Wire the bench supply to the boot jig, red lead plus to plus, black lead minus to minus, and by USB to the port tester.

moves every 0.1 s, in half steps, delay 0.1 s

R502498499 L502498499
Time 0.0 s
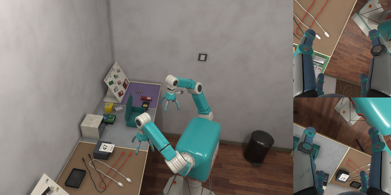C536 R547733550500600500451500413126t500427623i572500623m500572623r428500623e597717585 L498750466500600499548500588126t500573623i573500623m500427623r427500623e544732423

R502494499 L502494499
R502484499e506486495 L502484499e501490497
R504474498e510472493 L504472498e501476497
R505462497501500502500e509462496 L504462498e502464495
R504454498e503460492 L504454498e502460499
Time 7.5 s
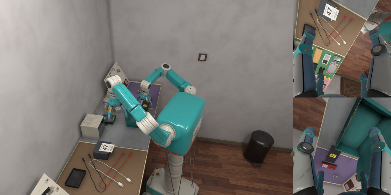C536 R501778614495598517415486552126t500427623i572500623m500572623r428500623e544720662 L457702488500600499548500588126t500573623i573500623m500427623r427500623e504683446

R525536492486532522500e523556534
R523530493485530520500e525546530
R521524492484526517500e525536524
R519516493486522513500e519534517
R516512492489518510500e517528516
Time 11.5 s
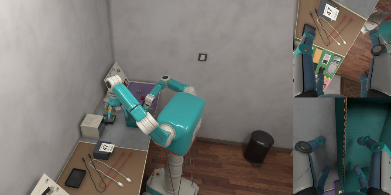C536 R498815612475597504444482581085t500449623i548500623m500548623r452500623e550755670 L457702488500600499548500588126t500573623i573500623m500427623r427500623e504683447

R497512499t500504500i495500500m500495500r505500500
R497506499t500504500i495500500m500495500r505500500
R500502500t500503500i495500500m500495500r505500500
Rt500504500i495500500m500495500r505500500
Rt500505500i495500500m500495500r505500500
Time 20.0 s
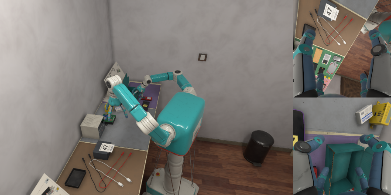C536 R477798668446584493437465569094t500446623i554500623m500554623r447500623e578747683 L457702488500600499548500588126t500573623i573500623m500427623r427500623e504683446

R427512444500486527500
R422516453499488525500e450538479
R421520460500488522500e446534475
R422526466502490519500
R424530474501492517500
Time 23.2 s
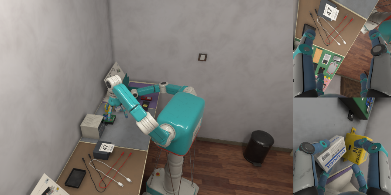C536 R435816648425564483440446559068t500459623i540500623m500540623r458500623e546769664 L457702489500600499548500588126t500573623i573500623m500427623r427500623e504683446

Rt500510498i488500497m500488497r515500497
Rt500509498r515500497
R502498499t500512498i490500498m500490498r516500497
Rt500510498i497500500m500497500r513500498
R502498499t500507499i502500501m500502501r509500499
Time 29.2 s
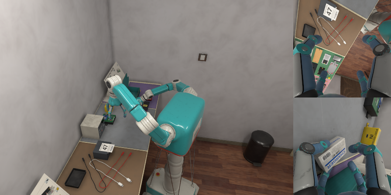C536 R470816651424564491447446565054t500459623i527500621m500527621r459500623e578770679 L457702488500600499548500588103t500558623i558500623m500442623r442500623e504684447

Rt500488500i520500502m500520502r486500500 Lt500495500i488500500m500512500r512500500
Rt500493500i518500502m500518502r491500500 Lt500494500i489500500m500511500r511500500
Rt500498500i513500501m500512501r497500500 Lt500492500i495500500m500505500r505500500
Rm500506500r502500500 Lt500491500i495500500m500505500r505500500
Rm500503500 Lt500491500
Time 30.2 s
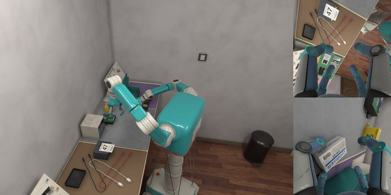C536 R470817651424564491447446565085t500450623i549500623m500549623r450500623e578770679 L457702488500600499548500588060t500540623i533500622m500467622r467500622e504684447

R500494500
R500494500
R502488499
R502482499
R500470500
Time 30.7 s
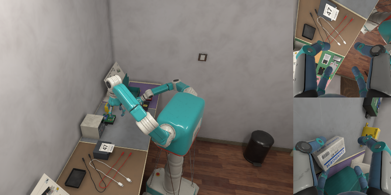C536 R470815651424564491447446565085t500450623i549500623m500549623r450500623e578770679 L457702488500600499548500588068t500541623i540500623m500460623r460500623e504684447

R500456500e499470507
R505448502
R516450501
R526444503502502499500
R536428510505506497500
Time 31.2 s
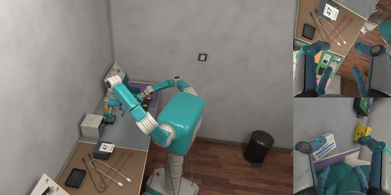C536 R473804651424564491447446565085t500450623i549500623m500549623r450500623e579763681 L457702488500600499548500588069t500541623i541500623m500459623r459500623e504683446

R542414513509508496500t500505500i495500500m500495500r505500500
R545404516511510495500
R548402517512512492500i495500500m500495500
R548404521511512490500t500504500i495500500m500495500r505500500e529428506
R547404524511512490500i496500500m500496500e531426501
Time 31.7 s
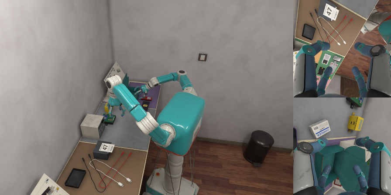C536 R485780656427568504450442564076t500455623i545500623m500544623r455500623e587748684 L457702488500600499548500588069t500541623i541500623m500459623r459500623e504683446

R548402526511512490500t500511498i484500497m500484497r516500497
R549404528511512490500t500503499i495500499m500495499r505500499
R547404529509512491500t500499500i502500500m500502500r499500500
R542416527507510492500t500496501
R536428525505506493500i505500501m500505501
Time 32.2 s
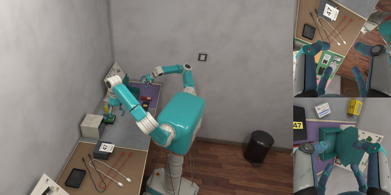C536 R498755663434573519452440565065t500460623i538500622m500538622r462500623e596731683 L457702488500600499548500588069t500541623i541500623m500459623r459500623e504683446

R527444520
R520460515502502499500
R513474509
hold
hold
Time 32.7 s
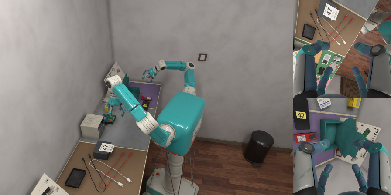C536 R503744667437574522452440564069t500458623i541500623m500541623r459500623e601725682 L457702488500600499548500588069t500541623i541500623m500459623r459500623e504683446

hold
hold
hold
L502496499
hold
L502496499
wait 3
L503498501502500499500
L501500506506502499500
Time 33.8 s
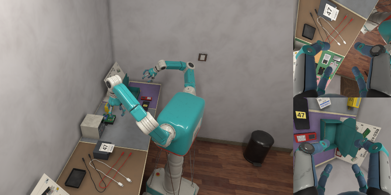C536 R503744667437574522452440564069t500458623i541500623m500541623r459500623e601725682 L457702488500600499548500588069t500541623i541500623m500459623r459500623e504683447

L499504512511502499500
L498508519517504499500
L498508528523504498500
L498508534530504497500
L500506542535504494500e493516481
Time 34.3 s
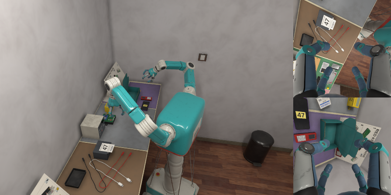C536 R503744667437574522452440564069t500458623i541500623m500541623r459500623e601725682 L457704494502599515550486585069t500541623i541500623m500459623r459500623e503685444

L501502548542504491500e492518479
L503496554548504490500e488524475
L505490557554502488500e485530469
L508478558558500483500e484532468
L507466556563496479500e482536467
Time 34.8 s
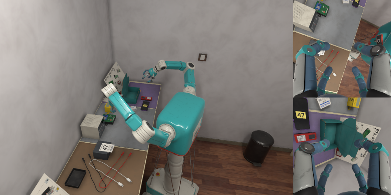C536 R503744667437574522452440564069t500458623i541500623m500541623r459500623e601725682 L457704510512583555549447569069t500541623i541500623m500459623r459500623e500691438

L507454552566492475500e482542467
L503440543568490470500e482546467
L496428533570488462500e479550466
L488422521571484455500e479554466
L476420505573482448500e482558467
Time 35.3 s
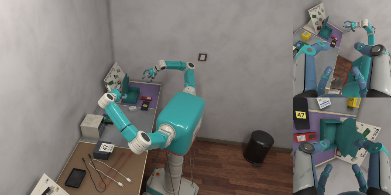C536 R503744667437574522452440564069t500458623i541500623m500541623r459500623e601725682 L458688523521529593522406525069t500541623i541500623m500459623r459500623e495701430

L461422488570480442500
L445430473566480435500
L432444459563480428500
L419466450558482421500
L410492446551484416500
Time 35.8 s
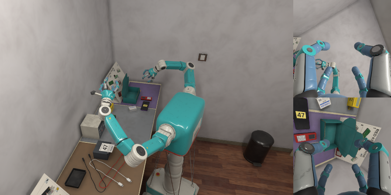C536 R503744667437574522452440564069t500458623i541500623m500541623r459500623e601725682 L443669518498462593465413464069t500541623i541500623m500459623r459500623e490718422

L406522447545488410500
L411550454537492407500
L417578464531496403500
L429604476524500402500e496568491
L441624488518502403500e494566496
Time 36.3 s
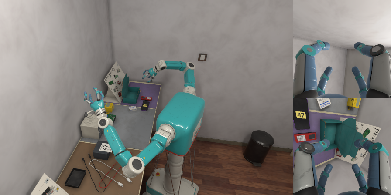C536 R503744667437574522452440564069t500458623i541500623m500541623r459500623e601725682 L418681505450455574423486438069t500541623i541500623m500459623r459500623e486737418

L454642496510506400500e496558497
L463654496506506397500e503548496
L479662492503504399500e507532497
L494662487498502399500e507526497
L512656483496502402500e509518496
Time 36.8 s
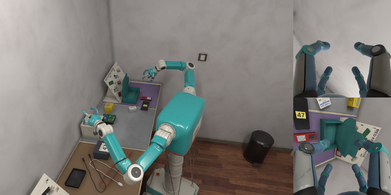C536 R503744667437574522452440564069t500458623i541500623m500541623r459500623e601725682 L408724504433508574443559442069t500541623i541500623m500459623r459500623e486751417

L532646483495502405500e509516496
L549630481494504410500e509512496
L561614480493506417500e511516495
L567594479492506424500e511514495
L572576479491506431500e509510496
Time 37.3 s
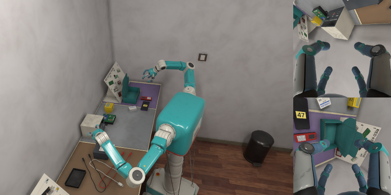C536 R503744667437574522452440564069t500458623i541500623m500541623r459500623e601725682 L420761499465558574504580440069t500541623i541500623m500459623r459500623e489757415

L573562481492508437500e509510496
L570548480493508444500e509508496
L564536481494508450500e507506497
L558526481495508456500e507506497
L550518483494508465500e503510501
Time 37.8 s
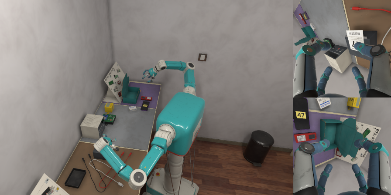C536 R503744667437574522452440564069t500458623i541500623m500541623r459500623e601725682 L440776493506571571539563433069t500541623i541500623m500459623r459500623e492760414

L541512485495508471500
L532508489498506477500
L523504491497504484500
L513502496498502492500
hold
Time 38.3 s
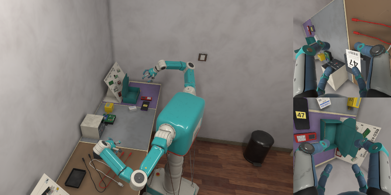C536 R503744667437574522452440564069t500458623i541500623m500541623r459500623e601725682 L449779490525570567549551429069t500541623i541500623m500459623r459500623e493761414

L502498499
hold
hold
L503508501
L504520505
L505532506
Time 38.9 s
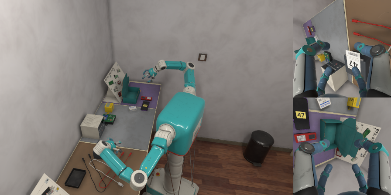C536 R503744667437574522452440564069t500458623i541500623m500541623r459500623e601725682 L450780490525570567549551429069t500541623i541500623m500459623r459500623e494761414

L504540509
L505546511499500498500
L505550511
L505550511
L507550510
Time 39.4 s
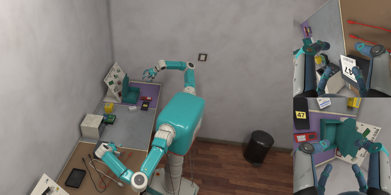C536 R503744667437574522452440564069t500458623i541500623m500541623r459500623e601725682 L451792492526569567549550429069t500541623i541500623m500459623r459500623e495767414

L507542510
L504534509
L503524505
L504516503
L503508501
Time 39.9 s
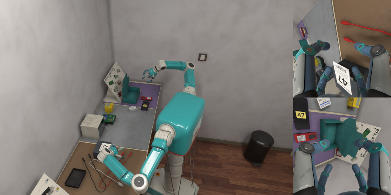C536 R503744667437574522452440564069t500458623i541500623m500541623r459500623e601725682 L452803495526569567549551429069t500541623i541500623m500459623r459500623e496773416

hold
hold
Lt500496500i496500500m500504500r504500500
L504500503t500488500i488500500m500512500r512500500
L505502506
L504502509t500489500i488500500m500512500r512500500
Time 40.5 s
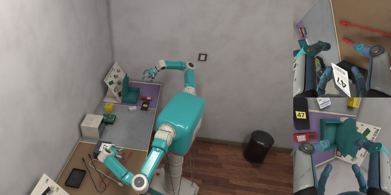C536 R503744667437574522452440564069t500458623i541500623m500541623r459500623e601725682 L453804496526570567549551429061t500537623i538500623m500462623r462500623e496773416

L504502509t500495499i492500498m500508498r508500498
L506504508t500498500i498500500m500502500r502500500
L506504508t500495498i494500498m500506498r506500498
L506502508t500488496i484500494m500516494r516500494
L504502509t500498499i496500499m500504499r504500499
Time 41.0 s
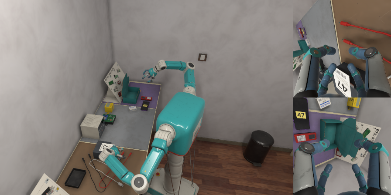C536 R503744667437574522452440564069t500458623i541500623m500541623r459500623e601725682 L454806498526569567549551429039t500526622i526500622m500474622r474500622e496774416

L504502509500498500500t500503502i504500502m500496502r496500502
L506504508
L506504508
L506504508
L504502509
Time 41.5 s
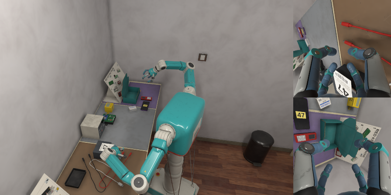C536 R503744667437574522452440564069t500458623i541500623m500541623r459500623e601725682 L455807500525569567549551429037t500525623i525500623m500475623r475500623e496775417

L504502509
L504504509
L506504508
L505504506
L505504506
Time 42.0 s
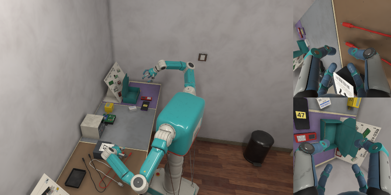C536 R503744667437574522452440564069t500458623i541500623m500541623r459500623e601725682 L456809503525569567549551429038t500525623i526500623m500474623r474500623e495777418

L506504508
L506506508
L504506509500498500500
L503504507
L503504507
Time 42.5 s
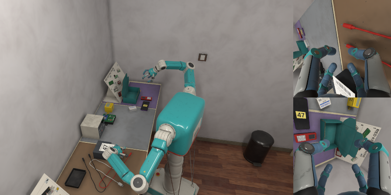C536 R503744667437574522452440564069t500458623i541500623m500541623r459500623e601725682 L457811505525569567550551430038t500525623i526500623m500474623r474500623e495778418

L505506506
L505506506
L505504506
L503504507
L503504505
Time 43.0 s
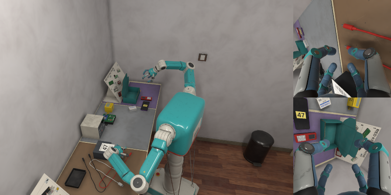C536 R503744667437574522452440564069t500458623i541500623m500541623r459500623e601725682 L458813507525570567550551430038t500525623i526500623m500474623r474500623e495779419

L503504505
L504506505
L504506505
L504506503
L502504504
